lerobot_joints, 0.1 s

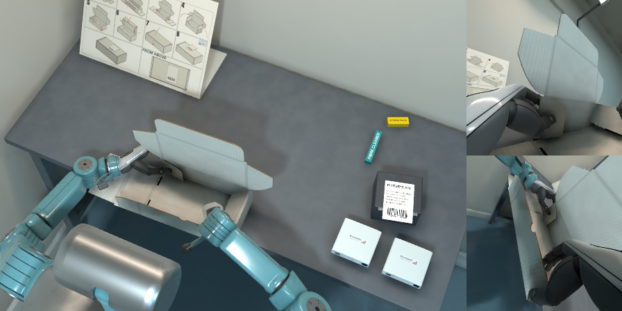R joints 68 14 -68 108 37 -90 32, 475 21 854, 3 -18 -98, 72 68 -11, 48, tips 15 16 125, 21 78 126, 5 78 125. L joints 25 36 -13 76 135 -45 -49, 576 241 841, 22 -90 -37, -85 1 -52, 0, tips 26 -44 121, 25 -61 126, 4 -53 123. Torso joints 231. Base. Camera -143 -414 2454, 44 28 -85, 51 -86 -1
{"right_j1.pos": 68.3, "right_j2.pos": 13.7, "right_j3.pos": -68.0, "right_j4.pos": 107.9, "right_j5.pos": 37.1, "right_j6.pos": -89.7, "right_j7.pos": 31.7, "right_grip.pos": 50, "right_thumb_x.pos": 14.8, "right_thumb_y.pos": 15.5, "right_thumb_z.pos": 124.6, "right_index_x.pos": 21.1, "right_index_y.pos": 78.0, "right_index_z.pos": 125.9, "right_middle_x.pos": 4.5, "right_middle_y.pos": 78.5, "right_middle_z.pos": 125.3, "left_j1.pos": 25.2, "left_j2.pos": 36.4, "left_j3.pos": -13.1, "left_j4.pos": 75.6, "left_j5.pos": 135.1, "left_j6.pos": -45.3, "left_j7.pos": -48.6, "left_grip.pos": 0, "left_thumb_x.pos": 25.6, "left_thumb_y.pos": -44.4, "left_thumb_z.pos": 120.9, "left_index_x.pos": 25.4, "left_index_y.pos": -61.1, "left_index_z.pos": 125.8, "left_middle_x.pos": 4.1, "left_middle_y.pos": -52.8, "left_middle_z.pos": 122.7, "t1.pos": 230.7, "forward.pos": 0.0, "left.pos": 0.0, "turn_left.pos": 0.0}

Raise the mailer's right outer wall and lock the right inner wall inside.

{"right_j1.pos": 67.4, "right_j2.pos": 15.3, "right_j3.pos": -67.9, "right_j4.pos": 109.6, "right_j5.pos": 36.3, "right_j6.pos": -88.2, "right_j7.pos": 31.5, "right_grip.pos": 53, "right_thumb_x.pos": 14.6, "right_thumb_y.pos": 14.4, "right_thumb_z.pos": 124.6, "right_index_x.pos": 21.1, "right_index_y.pos": 78.6, "right_index_z.pos": 126.0, "right_middle_x.pos": 3.5, "right_middle_y.pos": 81.6, "right_middle_z.pos": 125.2, "left_j1.pos": 25.4, "left_j2.pos": 36.2, "left_j3.pos": -13.1, "left_j4.pos": 75.1, "left_j5.pos": 135.2, "left_j6.pos": -45.9, "left_j7.pos": -49.1, "left_grip.pos": 0, "left_thumb_x.pos": 16.5, "left_thumb_y.pos": -65.2, "left_thumb_z.pos": 109.7, "left_index_x.pos": 20.1, "left_index_y.pos": -38.6, "left_index_z.pos": 115.8, "left_middle_x.pos": 4.3, "left_middle_y.pos": -51.5, "left_middle_z.pos": 121.8, "t1.pos": 230.6, "forward.pos": 0.0, "left.pos": -0.1, "turn_left.pos": 0.0}
